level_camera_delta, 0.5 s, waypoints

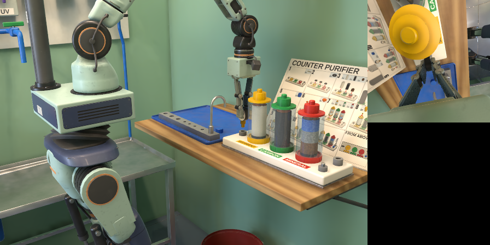R 188 361 1283, 0 100 -1, -83 -1 -56, 15. Base. Camera 479, -1 29 96, 100 3 0

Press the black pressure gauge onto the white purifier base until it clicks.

R500525500500500500486 B500500500
